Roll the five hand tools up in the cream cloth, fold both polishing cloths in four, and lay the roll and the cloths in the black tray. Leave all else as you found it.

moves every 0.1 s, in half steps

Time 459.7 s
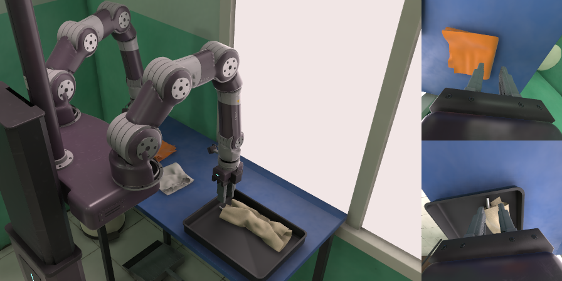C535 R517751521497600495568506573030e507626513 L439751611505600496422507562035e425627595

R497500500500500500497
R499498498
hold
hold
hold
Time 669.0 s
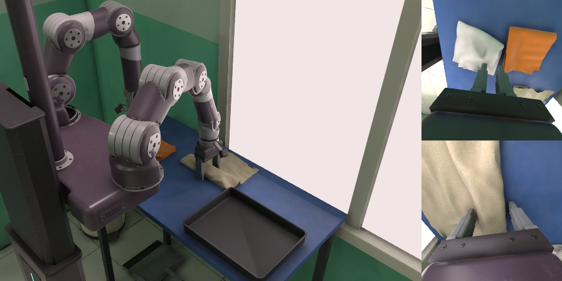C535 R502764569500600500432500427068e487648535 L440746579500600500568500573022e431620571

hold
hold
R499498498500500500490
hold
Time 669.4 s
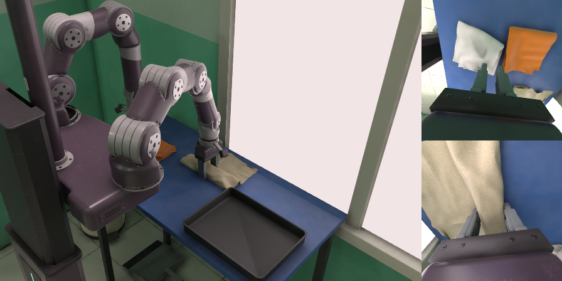C535 R502764569500600500432500427052e487648535 L440746579500600500568500573022e431620571

hold
hold
R499498498502500499490
R499498498502500499490
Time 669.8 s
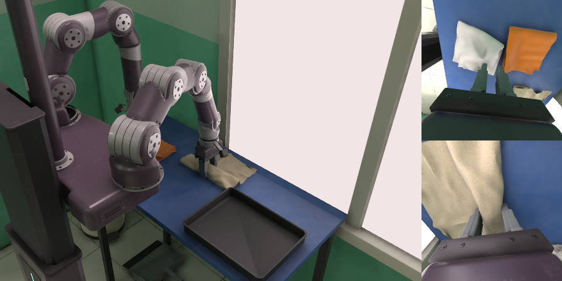C535 R502764569500600500432500427043e487648535 L440746579500600500568500573022e431620571

R499498498500500500500
hold
R499500498500500500495
hold
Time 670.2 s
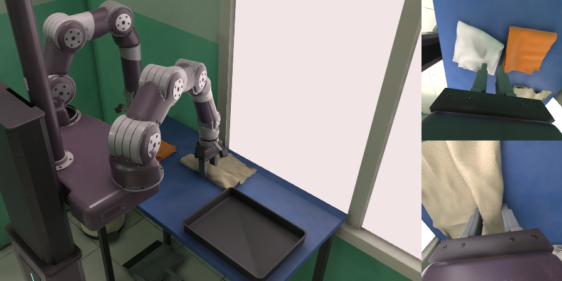C535 R502764569500600500432500427041e487648535 L440746579500600500568500573022e431620571

hold
hold
R500498497500500500492
hold
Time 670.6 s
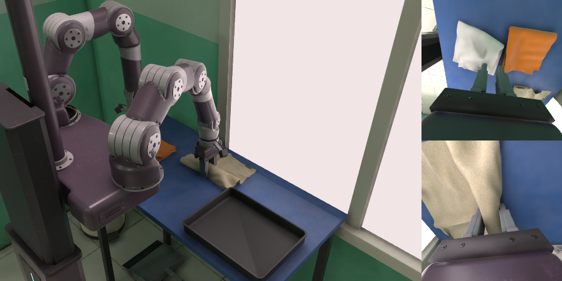C535 R502763569500600500432500427033e487648535 L440746579500600500568500573022e431620571

hold
hold
R499500498500500500490
R499500498500500500490
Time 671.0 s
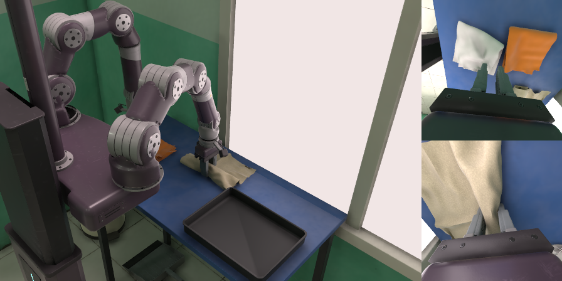C535 R502763569500600500432500427030e487648535 L440746579500600500568500573022e431620571

R499502498500500500490
R500502500500500500490
R500502497500500500490
R499504496500500500490
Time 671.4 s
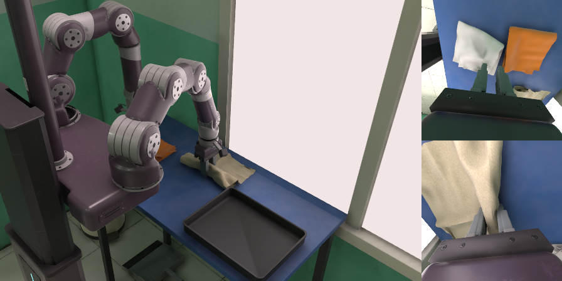C535 R502763569500600501432501427026e487647535 L440746579500600500568500573022e431620571

R499504496498500501490
R500506497498500501490
R500506497500500500490
hold
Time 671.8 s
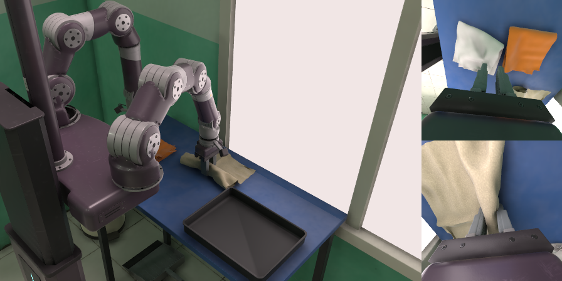C535 R502763569500600500432500427026e487647534 L440746579500600500568500573022e431620571

hold
hold
hold
hold
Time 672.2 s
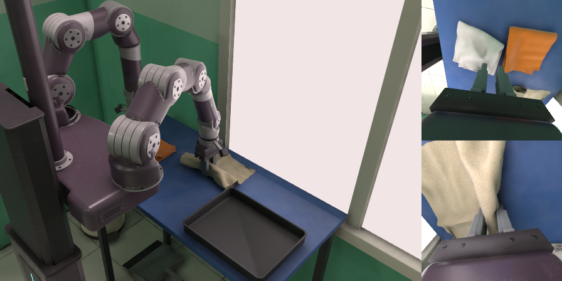C535 R502763569500600501432501427025e487647534 L440746579500600500568500573022e431620571

hold
hold
hold
hold
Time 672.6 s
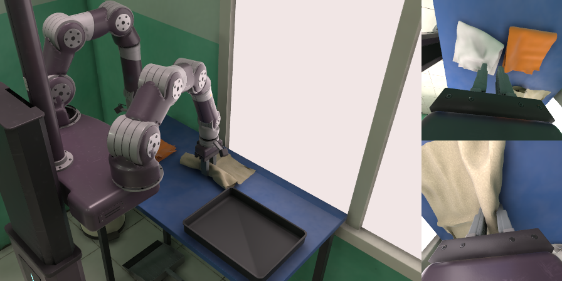C535 R502763569500600501432501427025e487647534 L440746579500600500568500573022e431620571

hold
hold
hold
hold
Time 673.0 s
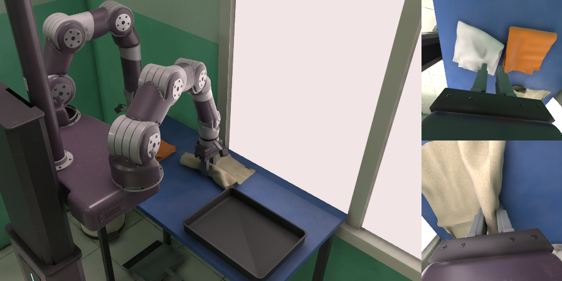C535 R502763569500600501432501427025e487647534 L440746579500600500568500573022e431620571

hold
hold
hold
hold
